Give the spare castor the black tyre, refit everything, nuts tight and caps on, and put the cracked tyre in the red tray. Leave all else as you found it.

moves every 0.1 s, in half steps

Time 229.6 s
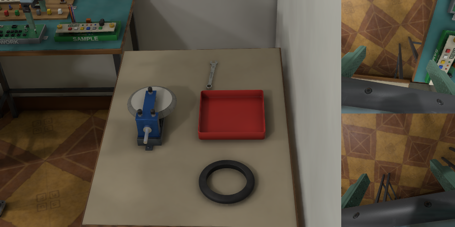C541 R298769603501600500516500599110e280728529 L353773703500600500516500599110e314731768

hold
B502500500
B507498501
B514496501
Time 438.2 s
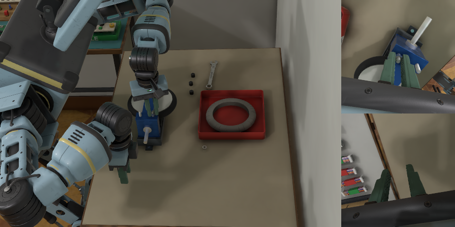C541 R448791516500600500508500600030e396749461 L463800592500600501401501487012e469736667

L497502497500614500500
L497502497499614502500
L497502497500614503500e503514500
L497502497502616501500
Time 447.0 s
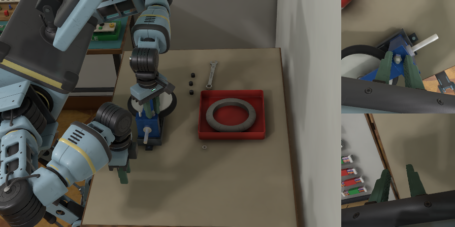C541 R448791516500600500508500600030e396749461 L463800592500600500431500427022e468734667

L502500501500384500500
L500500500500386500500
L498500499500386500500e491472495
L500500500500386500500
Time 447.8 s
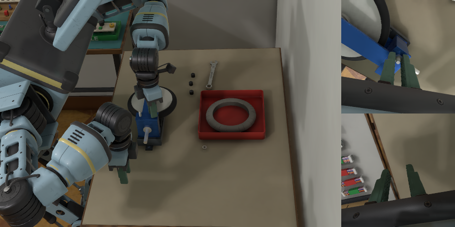C541 R448791516500600500508500600030e395749461 L463800592500600500527500404012e466728666

L500500500500614500500
L500500500500616500500e506520502
L500500500500616500500
L500500500500614500500
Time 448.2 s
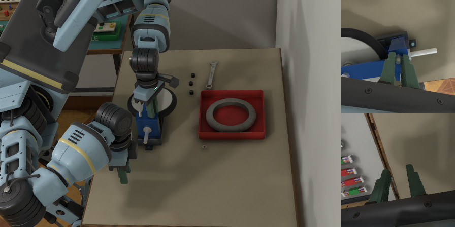C541 R448791516500600500508500600030e396749461 L463800592500600500444500417012e468733667

L500500500500614500500
L500500500500614500500e504516501
L500500500500614500500
L500500500500614500500
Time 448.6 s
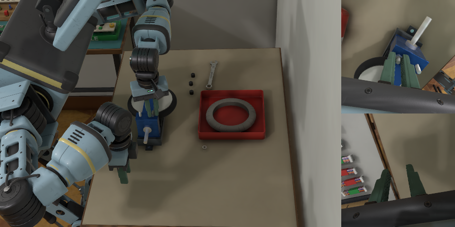C541 R448791516500600500508500600030e395749461 L463800592500600500401500489012e469737668

L500500500500614500500
L500500500500614500500e503514500
L500500500500614500500
L500500500500614500500
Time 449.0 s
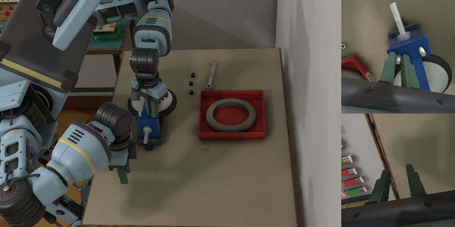C541 R448791516500600500508500600030e395749461 L463800592500600500428500569012e470741668

L500500500500614500500
L500500500500614500500e503506500
L500500500500614500500
L498500499500614500500
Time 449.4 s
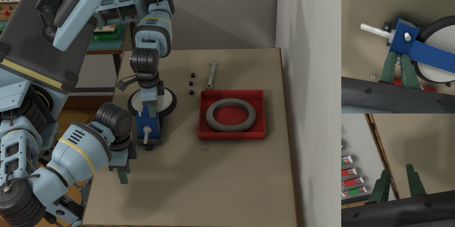C541 R448791516500600500508500600030e395749461 L463800592500600500506500600012e470744668

L498500499500614500500
L498500499500614500500
L498500499500616500500e501508498
L498500499500614500500
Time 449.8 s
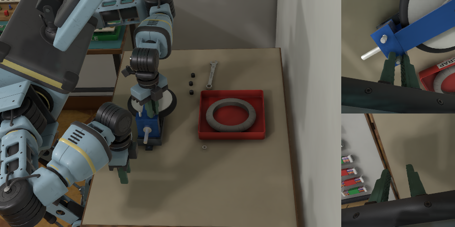C541 R448791516500600500508500600030e396750461 L463800592500600500580500560012e471747668

L498500499500606500500
L498500499500566500500
hold
L498500499500504500500
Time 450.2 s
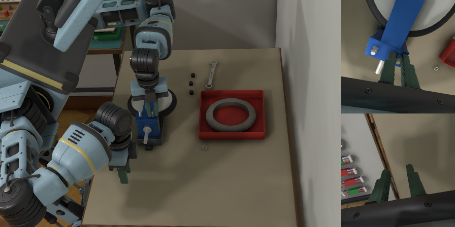C541 R448791516500600500508500600030e396750461 L463800592500600500599500513012e471748668

hold
hold
L498500499500450500510e499488502
L498500499500402500500
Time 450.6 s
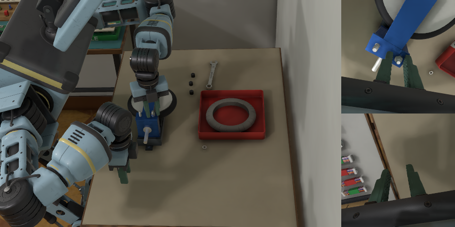C541 R448791516500600500508500600030e396749461 L463800592500600500593500537022e471747668

L500500500500386500500
L502500501500384500500
L502500501500386500500
L500500500500386500500e498486499
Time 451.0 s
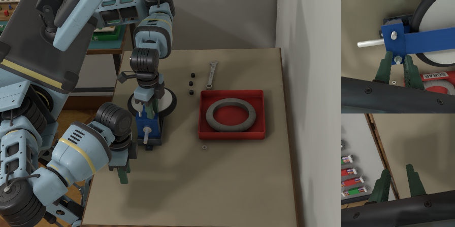C541 R448791516500600500508500600030e395749461 L463800592500600500532500595022e470746668

L500500500500384500500
L500500500500386500500
L500500500500386500500e497484500
L500500500500386500500
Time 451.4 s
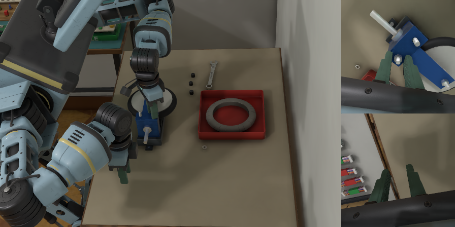C541 R448791516500600500508500600030e396750461 L463800592500600501448500585022e470742668

L500500500500384500500
L500500500500386500500
L500500500500386500500e496478499
L500500500500386500500
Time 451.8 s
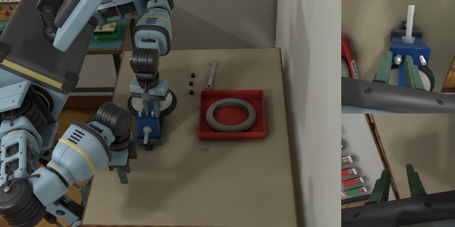C541 R448791516500600500508500600030e396749461 L463800592500600501401500515022e469739668

L500498500500386500500
L500500500500386500500
L500500500501386498500
L500500500500384500500
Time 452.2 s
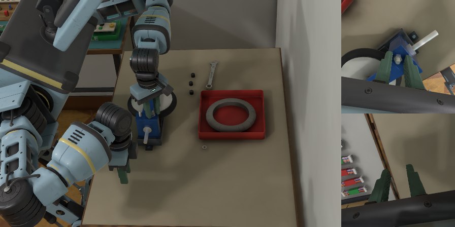C541 R448791516500600500508500600030e396749461 L463800592500600501425500434022e469736667

L500500500500384500500e493474499
L502500501500384500500
L500500500501384498500
L500500500500384500500
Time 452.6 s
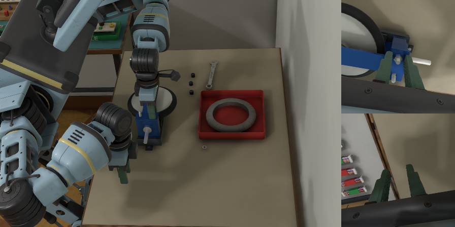C541 R448791516500600500508500600030e396749461 L463800592500600501502501400022e467730667

L500500500500386500500
L500500500500400500478
L500500500500480500500
L500500500500568500500e504512501
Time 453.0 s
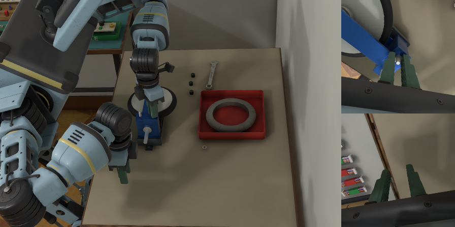C541 R448791516500600500508500600030e396749461 L463800592500600500539500408012e466728666

L500500500500608500500
L500500500500616500500
L500500500500616500500e506518505
L500500500500616500500
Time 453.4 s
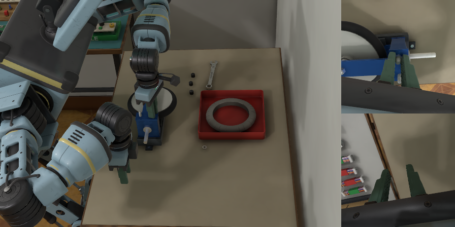C541 R448791516500600500508500600030e395749461 L463800592500600500454500411012e468732667

L500500500500616500500
L500500500500614500500
L500500500500614500500
L500500500500614500500e503514503
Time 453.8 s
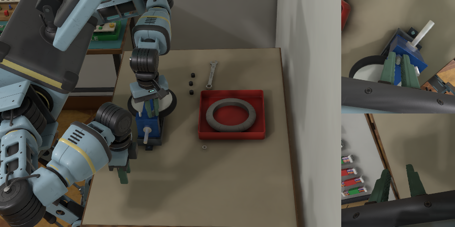C541 R448791516500600500508500600030e395749461 L463800592500600500402500478012e469737667

L500500500500614500500
L500500500500614500500
L500500500500614500500
L500500500500614500500e503514500
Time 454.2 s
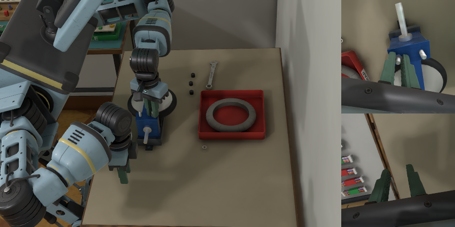C541 R448791516500600500508500600030e396750461 L463801592500600500420500560012e470741668

L500500500500614500500
L500500500500616500500
L500500500500616500500e501508498
L500500500500614500500
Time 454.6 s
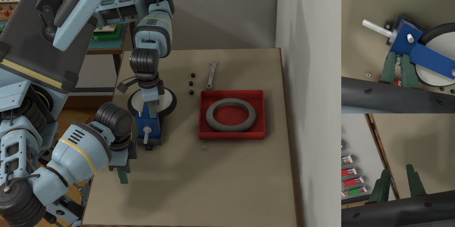C541 R448791516500600500508500600030e395749461 L463801592500600500495500600012e470744668

L500500500500614500500
L500500500500616500500
L500500500500616500500
L500500500500616500500e500504500
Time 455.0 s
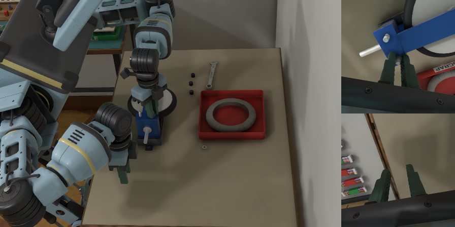C541 R448791516500600500508500600030e395749461 L463801592500600500573500568012e471747668

L500500500500616500500
L498500499500606500500
L498500499500564500500
L498498499500522500500
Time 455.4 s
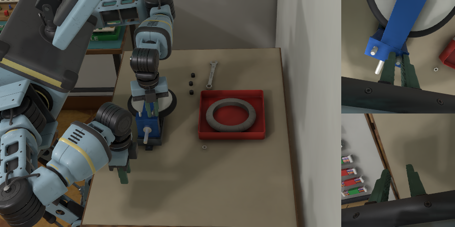C541 R448791516500600500508500600030e395749461 L463801592500600500599500513012e471748668

hold
hold
L498498499500452500510
L498498499500404500500
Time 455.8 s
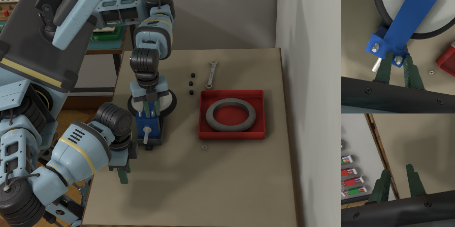C541 R448791516500600500508500600030e395749461 L463800592500600500593500537022e471748668

L500500500500386500500
L502502501500386500500e499486502
L502502501500384500500
L500500500500386500500
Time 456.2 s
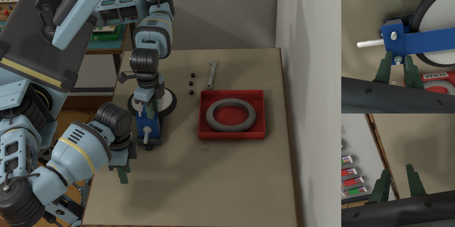C541 R448791516500600500508500600030e395748461 L463801592500600500532500595022e470745668

L500500500500384500500
L500500500500384500500
L500500500500386500500e498486499
L500500500500386500500
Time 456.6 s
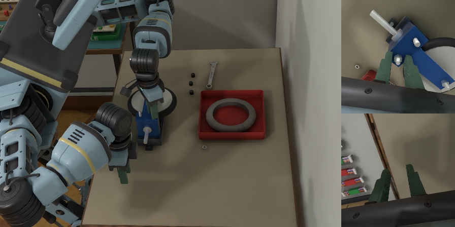C541 R448791516500600500508500600030e395749461 L463801592500600501448500585022e470744668

L500498500500386500500
L500500500500386500500
L500500500500386500500e497484500
L500500500500384500500
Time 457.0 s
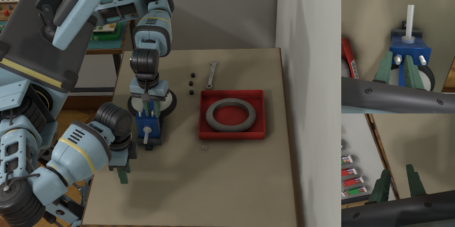C541 R448791516500600500508500600030e395749461 L463801592500600501401500515022e470741668

L500500500498384499500
L500500500500386500500
L502498501500384500500e496478499
L500500500500386500500
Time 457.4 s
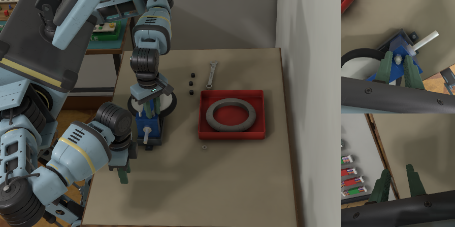C541 R448791516500600500508500600030e395748461 L463800592500600500425500434022e469737668

L500500500500386500500
L500500500500384500500
L500500500500384500500e494478498
L500500500500386500500
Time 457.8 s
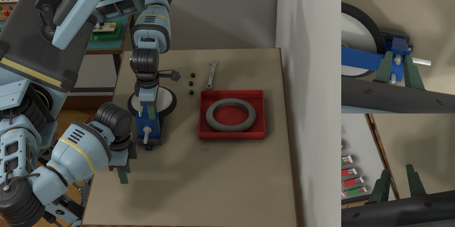C541 R448791516500600500508500600030e395748461 L463801592500600500503500400022e468733667

L500500500500386500500
L500500500500400500478
L499500502500480500500
L500500500500564500500e502506501
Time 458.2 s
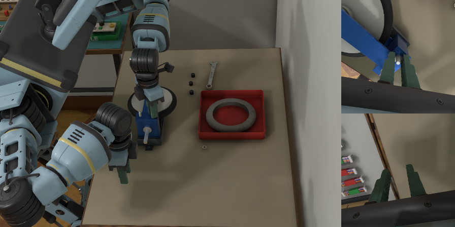C541 R448791516500600500508500600030e395748461 L463801592500600500540500408012e467731667

L500500500500602500500
L500500500500610500500
L500500500500608500500
L500500500500608500500
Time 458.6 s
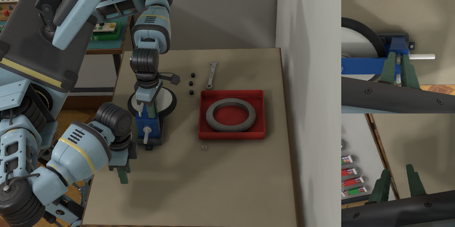C541 R448791516500600500508500600030e395748461 L463801592500600500460500408012e468735667

L500500500500610500500
L500500500500608500500e503514500
L500500500500608500500
L500500500500610500500
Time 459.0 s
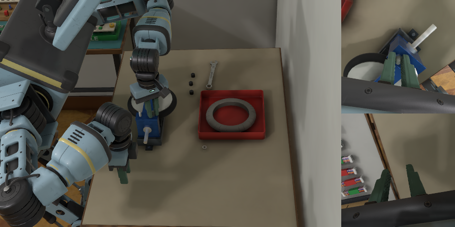C541 R448791516500600500508500600030e395749461 L463801592500600500406500467012e469738668

L500500500500610500500e502508501
L500500500500608500500
L500500500500608500500
L500500500500610500500
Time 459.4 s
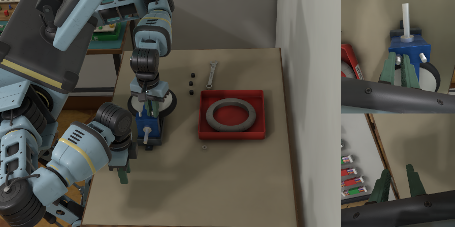C541 R448791516500600500508500600030e395749461 L463801592500600500412500547012e470741668

L500500500500608500500
L500500500500608500500e502510501
L500500500500608500500
L500500500500608500500
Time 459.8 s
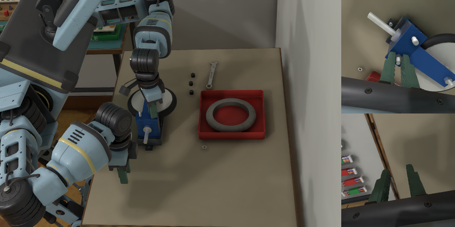C541 R448791516500600500508500600030e395749461 L463801592500600500474500597012e470744668

L500500500500610500500e500504500
L500500500500610500500
L500500500500608500500
L500500500500608500500
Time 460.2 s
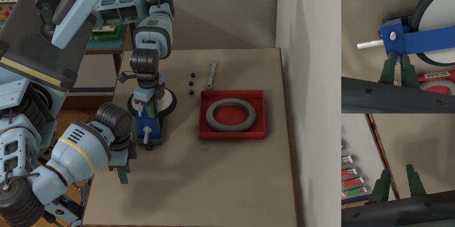C541 R448791516500600500508500600030e395748461 L463801592500600500554500584012e470746668

L500500500500608500500
L500500500500602500500
L500500500500566500500
hold
